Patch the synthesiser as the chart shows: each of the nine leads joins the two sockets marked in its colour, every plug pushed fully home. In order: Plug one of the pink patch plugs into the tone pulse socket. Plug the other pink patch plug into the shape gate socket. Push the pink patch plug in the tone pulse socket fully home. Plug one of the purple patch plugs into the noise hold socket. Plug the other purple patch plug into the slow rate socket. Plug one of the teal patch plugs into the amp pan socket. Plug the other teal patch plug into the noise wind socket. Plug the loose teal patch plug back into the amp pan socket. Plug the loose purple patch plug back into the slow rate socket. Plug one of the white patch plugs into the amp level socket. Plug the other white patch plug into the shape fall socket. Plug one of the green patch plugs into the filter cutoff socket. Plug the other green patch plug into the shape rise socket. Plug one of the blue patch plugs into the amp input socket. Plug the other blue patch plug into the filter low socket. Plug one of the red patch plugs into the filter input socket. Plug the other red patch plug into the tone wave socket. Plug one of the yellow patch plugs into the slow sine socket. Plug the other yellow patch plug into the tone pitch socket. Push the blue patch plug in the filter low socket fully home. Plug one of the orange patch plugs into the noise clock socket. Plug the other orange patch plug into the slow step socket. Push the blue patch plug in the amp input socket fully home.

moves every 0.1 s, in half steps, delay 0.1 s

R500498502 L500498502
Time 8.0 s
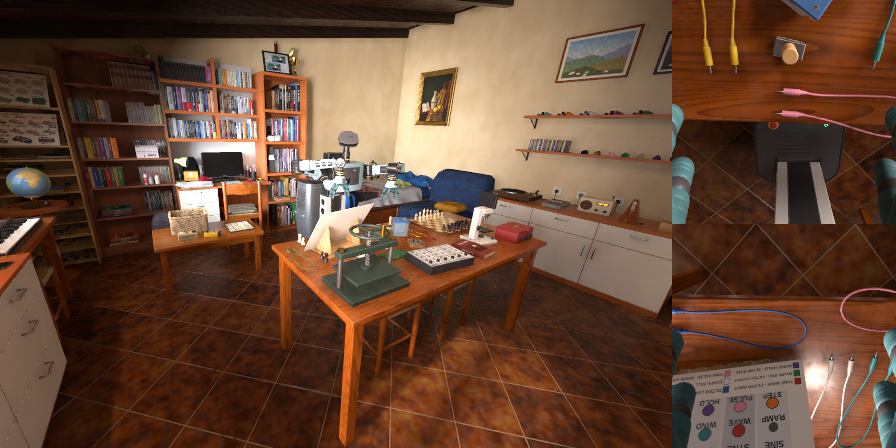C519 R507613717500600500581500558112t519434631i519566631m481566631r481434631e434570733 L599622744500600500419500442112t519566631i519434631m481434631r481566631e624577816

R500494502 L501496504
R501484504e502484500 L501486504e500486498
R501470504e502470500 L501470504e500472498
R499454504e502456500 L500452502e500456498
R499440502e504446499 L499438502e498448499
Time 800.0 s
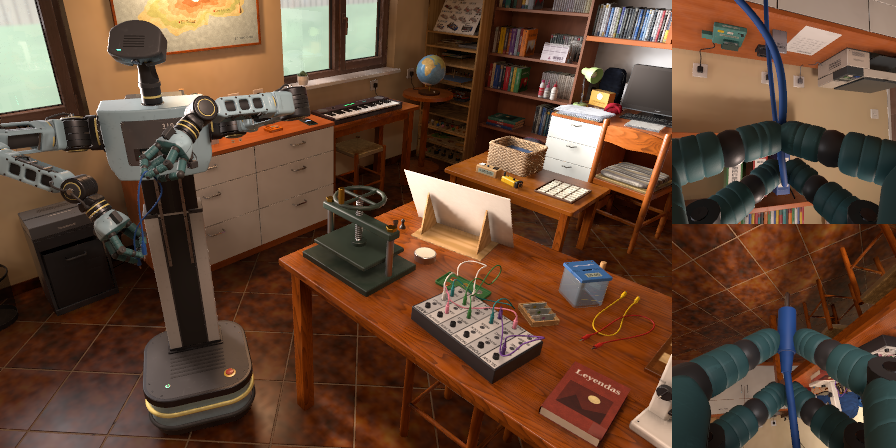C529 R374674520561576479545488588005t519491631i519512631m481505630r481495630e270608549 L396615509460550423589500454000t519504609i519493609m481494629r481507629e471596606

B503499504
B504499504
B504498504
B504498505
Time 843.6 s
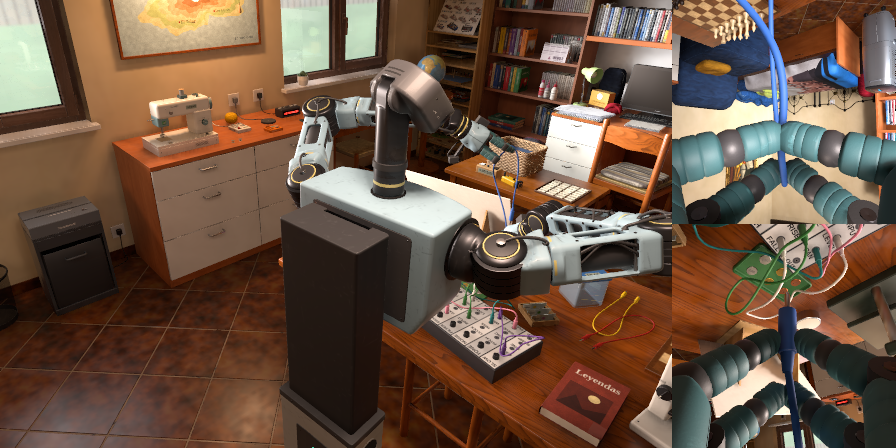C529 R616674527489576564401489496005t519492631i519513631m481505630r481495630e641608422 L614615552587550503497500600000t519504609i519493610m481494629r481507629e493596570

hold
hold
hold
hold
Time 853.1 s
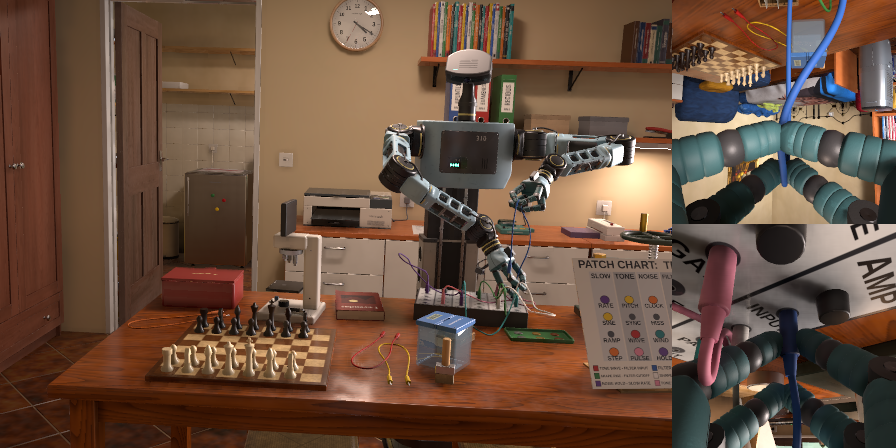C509 R638615724548576456567501574003t518493629i519513631m481505630r481495630e546534752 L633553720441550436574500433000t519504609i519493610m481494629r481507629e731510791

hold
hold
R499498502t501522487i500464476m500470477r500530477
R500500500t500504496i500483490m500490492r500510492
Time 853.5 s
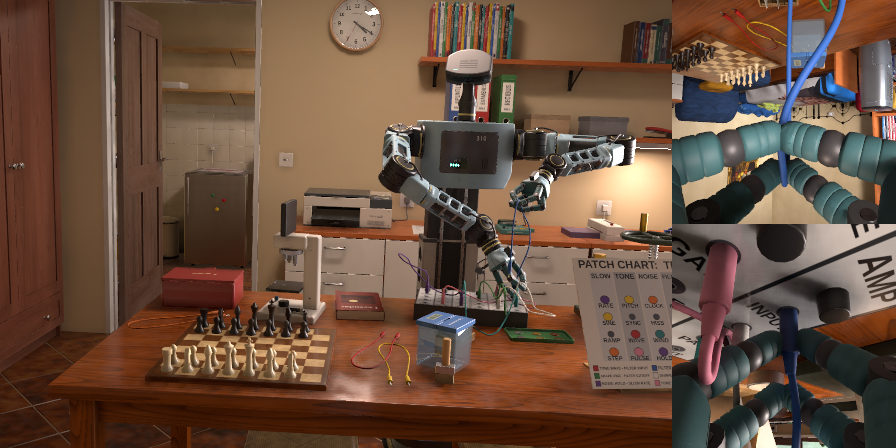C509 R638615724548576456567501574004t518493629i519513631m481505630r481495630e546534752 L633553720441550436574500433000t519504609i519493610m481494629r481507629e731510791

R500502500t500483501i500509499m500517501r500483501
Rt500476502i500519501m500527502r500473502
R496496502t500475501i500523501r500471502
R493486505t500481500i500515501m500516501r500475501 L499500502500504500500
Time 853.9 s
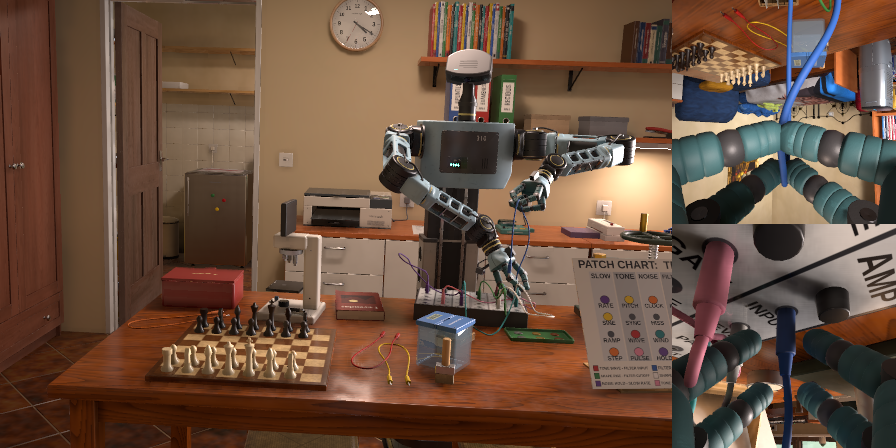C509 R638615724548576456567501574032t518475631i519523631m481521631r481481630e546534752 L633553720441550436574500433000t519504609i519493610m481494629r481507629e731510791

R491472505t500488499i500506500r500480499 L501504498501516498500
R489462504i500501500r500484499 L504506495501530498500
R489460504t500498500e489468491 L504504495500536500500
R491460505t500504501 L506502499500536500500
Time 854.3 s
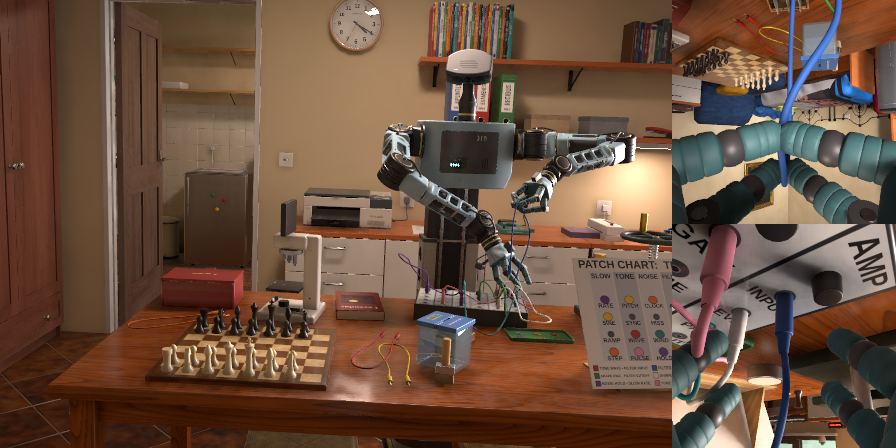C509 R637611725548576456567501574056t518460630i519533631m481532631r481462630e544532752 L634554720435551443566500425000t519504609i519493610m481494629r481507629e732509792

R493464505t500507501r500497500 L508502499497532500500
R495462506t500507501r500500501 L511502496498534499500
R494458508t500504500r500507501 L508502494497538500500
R492456509r500509501 L505502497499544502500
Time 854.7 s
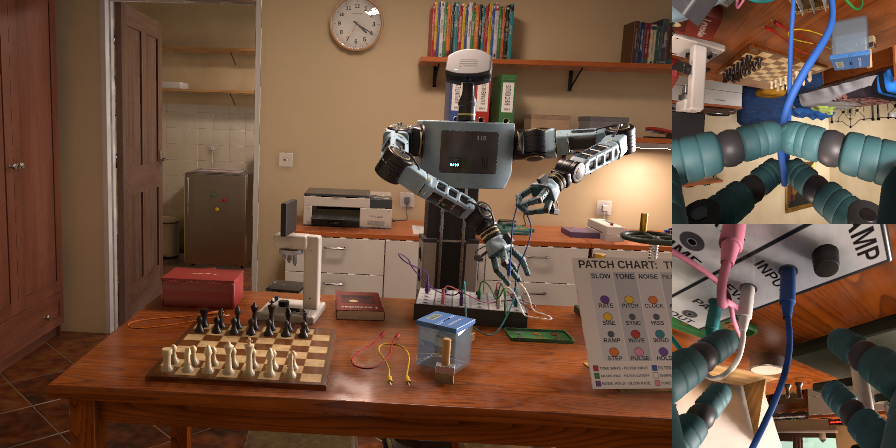C509 R636605726548576456567501574050t518467631i519533631m481532631r481459630e543527750 L635555719426551457550500414000t519504609i519493610m481494629r481507629e731502792

R487452510r500508501 L506500499500546503500
R470444527 L510500498500534503500
R448436545 L512500495499522502500
R427442536r500501500 L512494495
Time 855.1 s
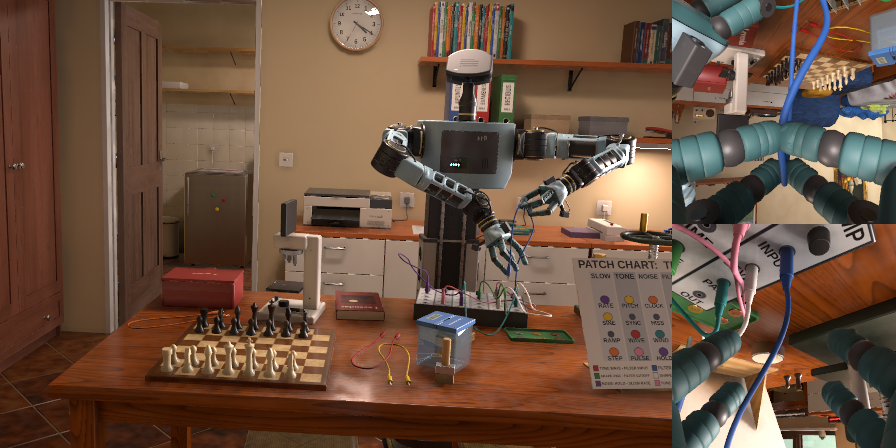C509 R633596728548576456567501574049t518468631i519533631m481532631r481467631e539522750 L637555719417550475529501404000t519504609i519493610m481494629r481507629e731510790

R416458511 L509486495
R418480474502502501500 L507478498
R424496451503502500500e441468521 L503476500
R447502454 L499480502
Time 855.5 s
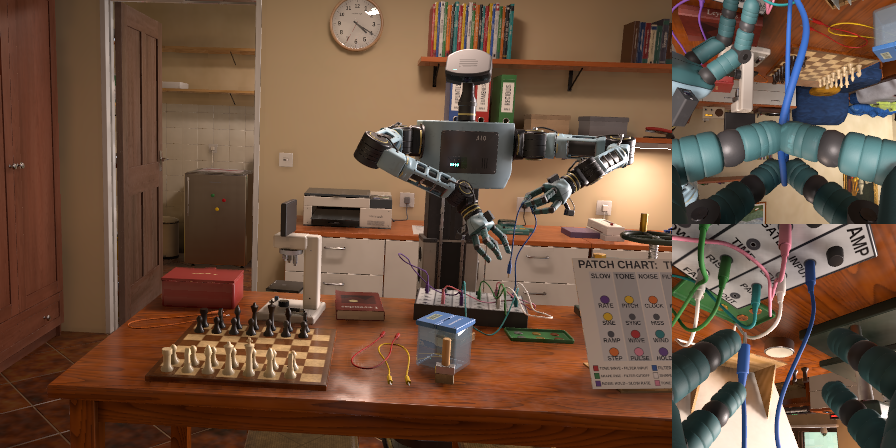C509 R620589729548576456567501574049t518468631i519533631m481532631r481468631e526516753 L639553718417550477527500404000t519504609i519493610m481494629r481507629e731511790

R470502473
L497494503
hold
hold
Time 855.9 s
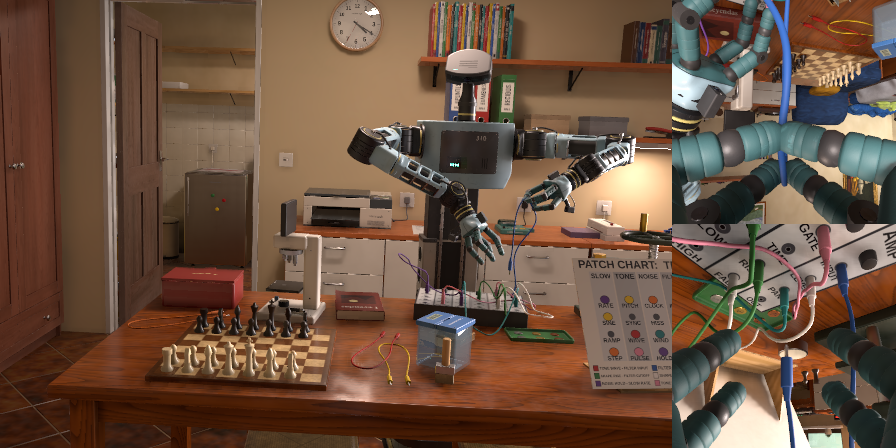C509 R615590724548576456568500574049t518468631i519533631m481532631r481468631e521513755 L639551718417550477527500404000t519504609i519493610m481494629r481507629e731510791

hold
hold
hold
hold
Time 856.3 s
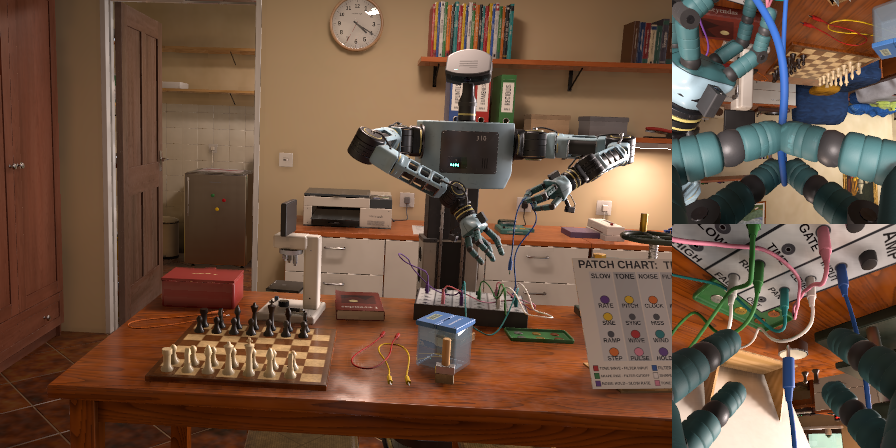C509 R615590724548576456568500574049t518468631i519533631m481532631r481468631e521513755 L639551718417550477527500404000t519504609i519493610m481494629r481507629e731510791

hold
R517494488t500510500i500489500m500495500r500510500 L497498503
R536492475502500501500
R548490464t500505500i500495500m500495500r500505500
R549494463t500503500i500496500m500495500r500504500
